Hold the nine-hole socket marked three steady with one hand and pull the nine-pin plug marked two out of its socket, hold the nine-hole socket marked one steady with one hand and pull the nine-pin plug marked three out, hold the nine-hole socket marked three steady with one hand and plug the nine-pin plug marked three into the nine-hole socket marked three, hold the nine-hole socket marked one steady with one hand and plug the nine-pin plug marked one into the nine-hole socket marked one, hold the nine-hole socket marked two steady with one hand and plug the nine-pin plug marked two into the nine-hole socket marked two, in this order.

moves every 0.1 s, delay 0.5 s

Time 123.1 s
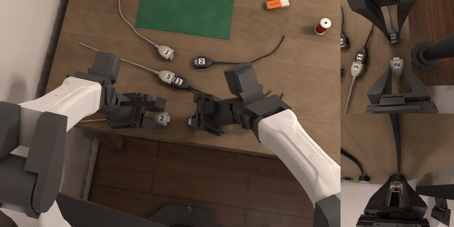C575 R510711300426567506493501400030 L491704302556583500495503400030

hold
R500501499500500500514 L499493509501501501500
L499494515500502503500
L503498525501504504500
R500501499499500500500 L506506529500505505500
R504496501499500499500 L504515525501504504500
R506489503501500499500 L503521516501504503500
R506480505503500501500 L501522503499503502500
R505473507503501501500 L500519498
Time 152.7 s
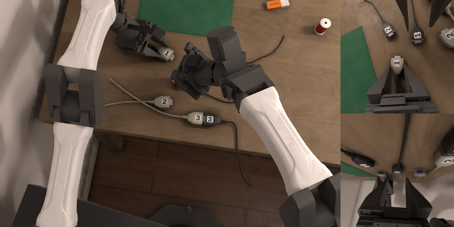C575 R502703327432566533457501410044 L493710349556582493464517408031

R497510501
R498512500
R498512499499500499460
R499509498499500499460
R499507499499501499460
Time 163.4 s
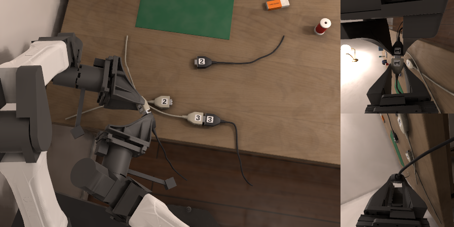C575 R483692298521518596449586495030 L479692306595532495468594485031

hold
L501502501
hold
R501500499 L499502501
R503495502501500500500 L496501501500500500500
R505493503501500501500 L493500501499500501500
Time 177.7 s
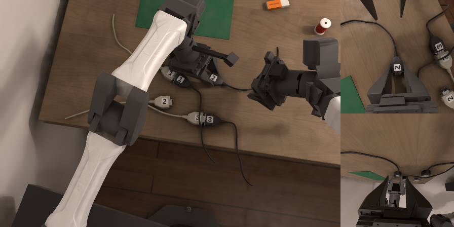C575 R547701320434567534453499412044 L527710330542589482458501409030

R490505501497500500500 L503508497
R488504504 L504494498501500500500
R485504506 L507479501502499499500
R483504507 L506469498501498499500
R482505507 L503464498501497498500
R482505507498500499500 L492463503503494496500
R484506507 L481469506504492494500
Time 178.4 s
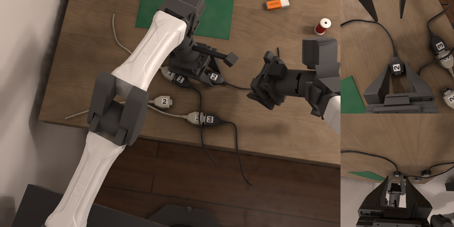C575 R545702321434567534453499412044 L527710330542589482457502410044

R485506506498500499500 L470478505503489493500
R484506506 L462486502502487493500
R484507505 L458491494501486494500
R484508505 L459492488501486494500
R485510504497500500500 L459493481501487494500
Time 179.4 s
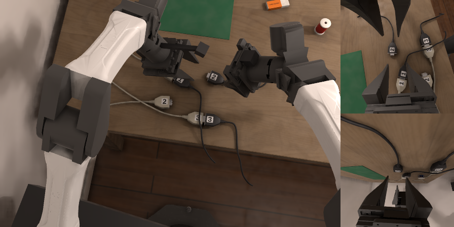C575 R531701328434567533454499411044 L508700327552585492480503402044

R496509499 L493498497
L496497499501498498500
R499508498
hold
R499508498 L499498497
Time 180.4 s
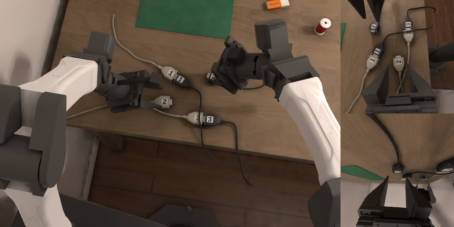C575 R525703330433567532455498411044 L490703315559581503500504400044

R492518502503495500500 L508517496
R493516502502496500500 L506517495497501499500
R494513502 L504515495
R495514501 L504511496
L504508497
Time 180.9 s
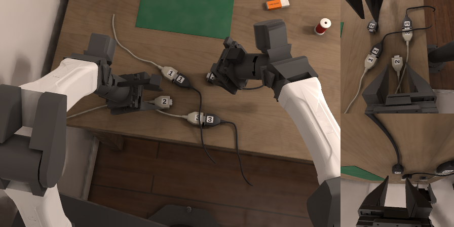C575 R524705330433567531457499410044 L491704314559581503500503400044

R496509500501498501500 L503507497
R496506501502498501460 L503507497499500499460
R496507500501498500460
R497507498499499500469
hold
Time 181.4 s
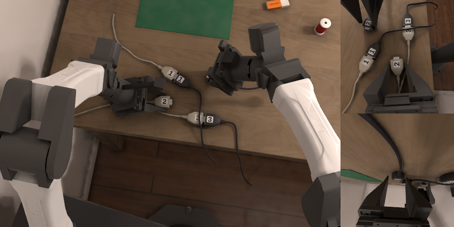C575 R523709331432566530461502408044 L492709314559581501499502400041

hold
hold
hold
hold
hold
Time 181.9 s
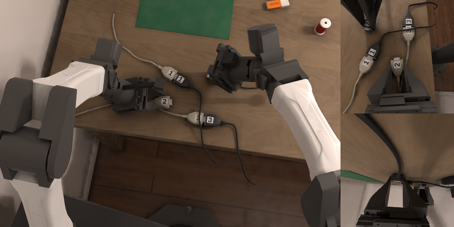C575 R522710332431566531461502408030 L493709314560580502500503400030

hold
R501495500499501502500 L500498499502501499500
R504483501498503505500 L498488501506502497500
R502476497496503508500 L498479502510504496500
R503471493494504510500 L499472503514505495500
R504467491492504512500 L501469506517506494500
R503466491491504512500 L504471506518506493500
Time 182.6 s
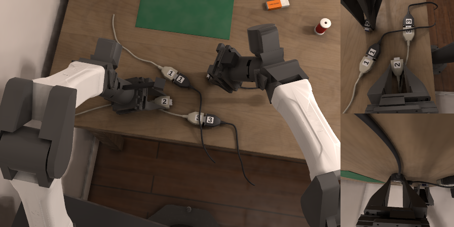C575 R523710332431566531461502408030 L493709314560580502500503400030

R502470490491503512500 L508478502517507493500
R501478487489503512500 L510483498516508493500
R501492485485503511500 L510486498516508493500
R500503485483502510500 L510485498517508493500
R500503486484502511500 L510486498517508494500
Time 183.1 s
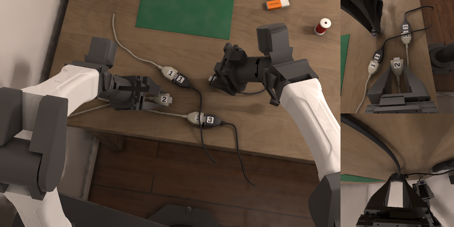C575 R524706328426562527457487411030 L492702314564577509494516402030

R500500489485502511500 L510487497516508494500
R501500488484502511500 L510491496515508494500
R501501488484502510500 L509494495514507494500
R500500489485502510500 L509492496515507493500
R499497490486501510500 L509491496516508493500
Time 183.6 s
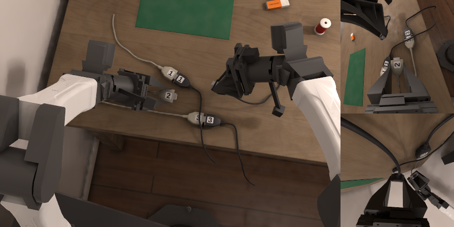C575 R524701322417553518457461419030 L496697315572567519486540410030

R499488490487501511500 L509489496516508494500
R499477491488501511500 L510490495515508494500
R500477490488501511500 L510489493514508494500
R500475491488502511500 L510488492514508494500
R500471492490502511500 L510487493515508494500
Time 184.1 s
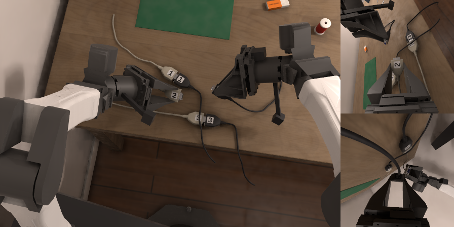C575 R524696317409540510464436432030 L500693314580554526481563425030

R499468494491502512500 L510486494515508494500
R499469493491502512500 L510485494515508494500
R499473491490502511500 L510487493515508494500
R500476489489502511500 L510488492515508494500
R499480489489502511500 L510488493515508494500
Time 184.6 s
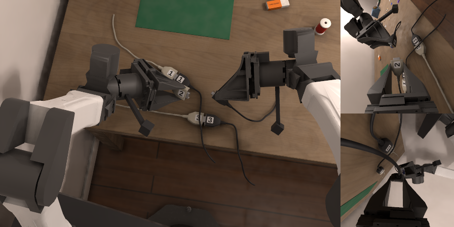C575 R523692312404526505475417451030 L504688313587540528480581445030

R496488488487502510500 L510488494515508494500
R494495488486502510500 L510488496516508494500
R495493490487502510500 L510490496515507495500
R495495491488501509500 L509492497514507495500
R496498493490500508500 L507494497513507496500
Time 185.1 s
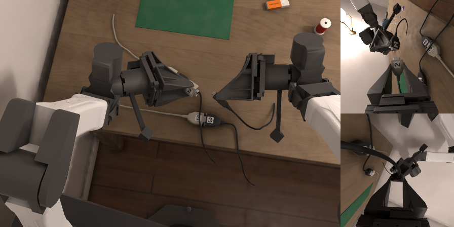C575 R522683309401510506488406469030 L508680311593525527484594469030

R496502495492500507500 L505496498512506496500
R497505496493500506500 L504498498509504497500
R498504497495500504500 L503500498506503498500
R498501498497500503500 L502499498505503498500
hold
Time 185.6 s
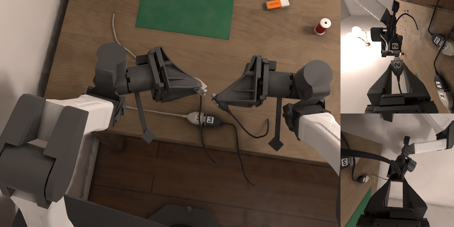C575 R520677306401497510502401487030 L512676310597513522489599490030

R498500500499500502500
hold
hold
hold
L503499497499499500500
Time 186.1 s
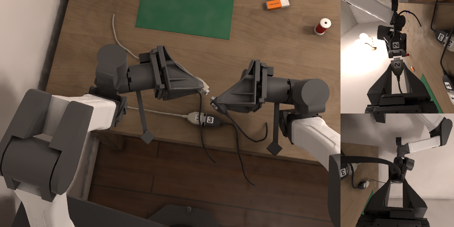C575 R519677304401490510510401497030 L513674309598506518493600503030

L505498495497497501500
L505497493498497500500
L504493492
L504492493
R497501502500501501500 L505492492502501499500
R496498506500504502500 L506494486501504499500
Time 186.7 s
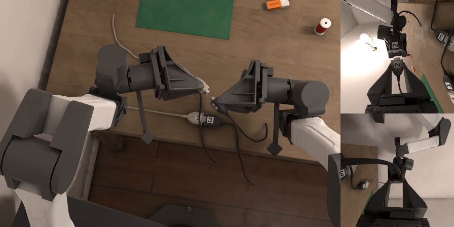C575 R520677304401489510511401498030 L513674309598506518493600503030

R494495511500506503500 L508496476499509499500
R492492516499509505500 L510497465497515499500
R491489520499511506500 L512498456496519499500
R491488521499512506500 L512498454496520499500
hold
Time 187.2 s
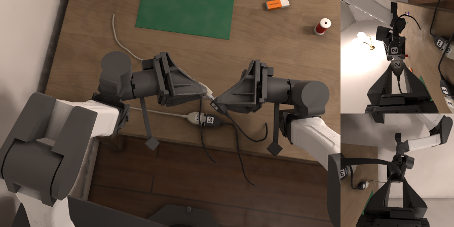C575 R519677304401489510511401498030 L515675306597508521492600499030

hold
R491497516497509504500 L512492462499517498500
R491504512496507503500 L512487468502515497500
R490508510494506502500 L513484467503516496500
R489512510493506502500 L514483466504517495500
R489515509492506501500 L513481465505517495500
R488519509491505501500 L514478464506518495500
R488522508489505501500 L514476464507519494500
R487523508 L514474463507520494500
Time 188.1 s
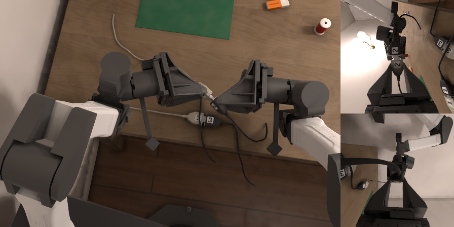C575 R519677304401489510511401498030 L515674306598507521493600500030

R487524508489505500500
L513474463507520494500
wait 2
R486516514490509502500 L515478453504524494500
R484508521491512504500 L516483443501529495500
R482499528492516506500 L516488429498535496500
R481489536493521509500 L516494415494541497500
R480479544494525511500 L514499401489547498500
R480470551495529514500 L512503389485552498500
R480467553495530514500 L511504386484554499500
R481467554496530515500 L510505386484554499500
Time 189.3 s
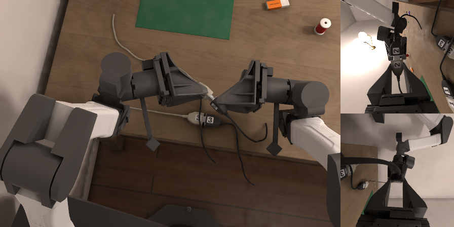C575 R519677304401489510511401498030 L515674305598507520493600500030

R482467553496530514500 L510505388484553499500
R483468551497529514500 L510505393485551499500
R484472545497525512500 L510505405487545499500
R486476539498522510500 L511505420489538499500
R489480532498518509500 L512504435492530499500
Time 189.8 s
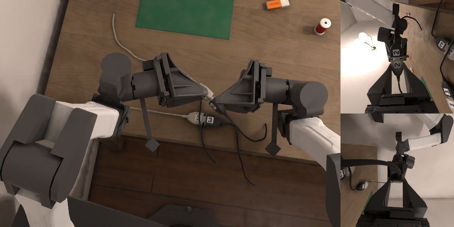C575 R518676304401488512512401498030 L516674303598507517493600499030

R491485525499514507500 L512503450494523499500
R493490518499510505500 L510502465496516500500
R496495512500506503500 L507501480498509500500
R499500505500502501500 L503500494500501500500
R502505498501499499500 L498499509502494500500
R505509492501495497500 L492497522504488500500
R507513487501493496500 L488495532505484500500
R504512488 L491495527505486500500
R502510491500495497500 L494496521504490500500
R500506496500498499500 L499497510502495500500
R498503500499500500500 L502498501501499499500
R498502500499501500500 L503499500501500500500
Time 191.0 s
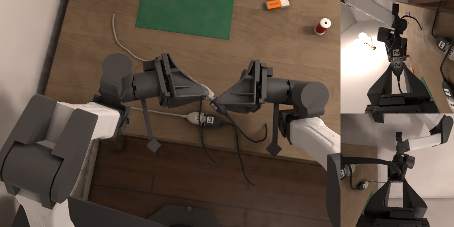C575 R520677304401489510511401497030 L515674306597507523493600501030

L502498501
L501498502500499500500
hold
hold
R499502501499500500518
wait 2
R499501501
R500501501
R503501501500500500500 L498499500501500500500
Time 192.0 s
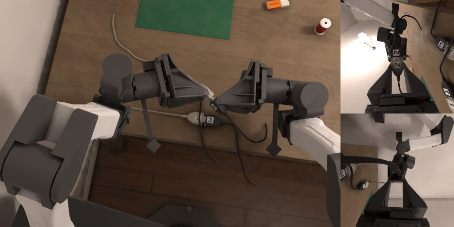C575 R519677304401489510511401497030 L515675305597507521492600501030

R507502501 L494499499
R511506499498500499500 L491499498
R515509498497500499500 L488498499500500500500
R519500497499500499500 L488495504499499501500
R524487497502500499500 L489493508497498502500
R528481495502501498500 L493493511494496504500
R531475494502502497500 L497496515491494505500
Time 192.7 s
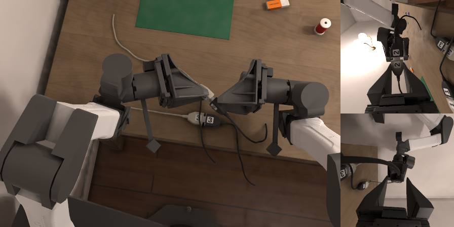C575 R520677304401489510511401497048 L515675305597507521492600501030

R531471493504502497500 L499502517488493506500
R532469493505502497500 L499509519486493507500
R530473491504502498500 L500510521485493507500
R527478490502502498500 L501510523485492507500
R520484491502502498500 L501513524484492507500
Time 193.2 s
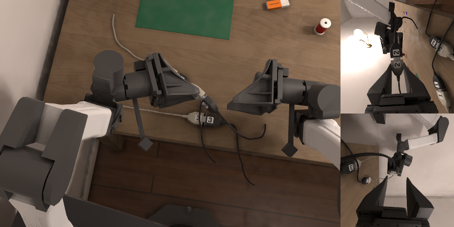C575 R530676303401491512509400498048 L510676307596513524488599492030

R513487493 L499518522483492508500
R507490496 L500519521483493508500
R503493497501500499500 L500519521483493508500
L500518522483493508500
R502494497 L500518521483493507500
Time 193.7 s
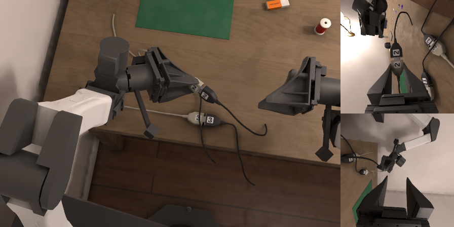C575 R544666301401494515505400494048 L510680315591530528480592467030

L500518522483493507500
L501518521483493508500
L502517519483494508500
L503516518483494508500
L503515518484494508500
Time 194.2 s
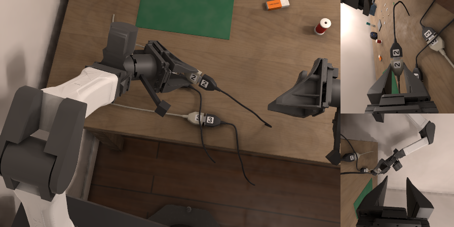C575 R547664300402495517504400494048 L510688324583549527474577442030

L502514518483494508500
L502513518483494508500
L502513517483493508500
L501514516484493508500
L501516514483493508500
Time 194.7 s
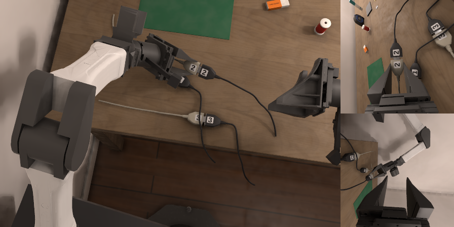C575 R547664300402495517504400494048 L511695333574565520473555421030

L501518510483494508500
L501520506484494507500
L501520503486495506500
L501519500489496505500
L501517499493498504500
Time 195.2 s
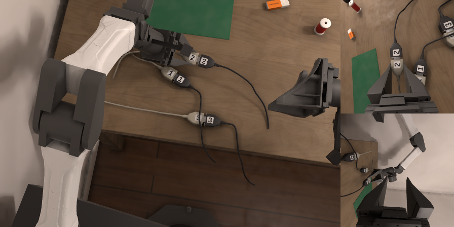C575 R547664300402495517504400494048 L511701342563577508477529407030

L501516497
L501513498
L501513497
hold
hold
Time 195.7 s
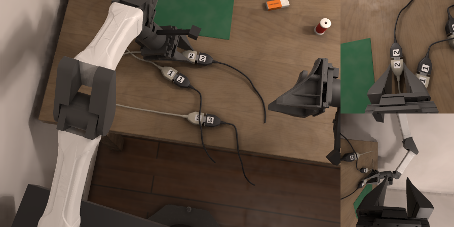C575 R547664300402495517504400494048 L511708345555583496483506402030

L501513497498500501514
hold
L501512497
hold
L499502500500500501500
L495488504502500500500
L492475505503500500500
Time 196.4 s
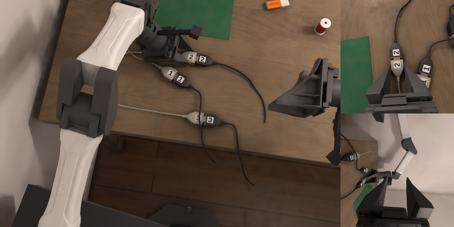C575 R547664300402495517504400494048 L511710345554584495484504401044

L487464505
L479454504
L471450499504500499500
L466453493503500499500
L468461488
L474473487
L484482490
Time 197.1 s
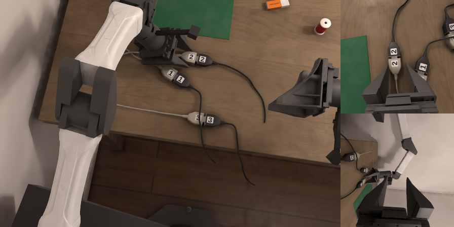C575 R547664300402495517504400494048 L508707344554584493484502401044

L491488493
L495489496
hold
hold
L498489499
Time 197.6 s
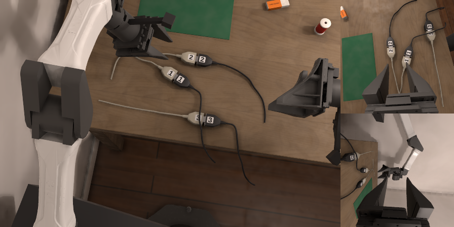C575 R547664300402495517504400494048 L494690342554584496484505401044

hold
hold
hold
L498490499
hold
